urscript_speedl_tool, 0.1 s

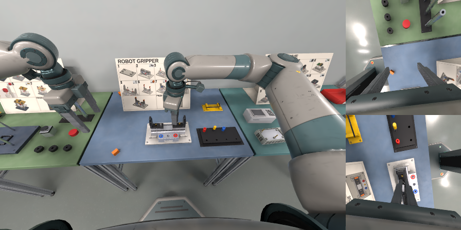R 10 421 346, 0 100 0, -28 0 -96, 8. L -338 365 310, 0 100 0, -5 0 100, 99. Base. Camera 523, 0 74 67, 100 0 0

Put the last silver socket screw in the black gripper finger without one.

speedl(in_tool([0.000, 0.000, 0.014, 0.00, 0.00, 0.00]), a=5) # right
rq_move(254) # right
speedl(in_tool([0.000, 0.000, 0.000, 0.00, 0.00, 0.00]), a=5) # left
rq_move(58) # left
set_base([0.000, 0.000, 0.00])
